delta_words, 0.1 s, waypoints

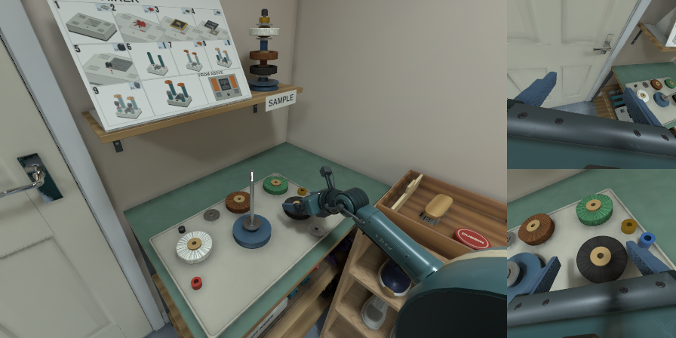R 154 480 565, -41 57 71, 87 0 50, 110. L -530 123 9, -24 48 85, 95 -5 30, 110. Base. Head -27 32. Camera 551, 0 53 85, 100 0 0

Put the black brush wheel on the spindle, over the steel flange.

R right 11 away 8 cw 2 L right 0 B500500500 E502500
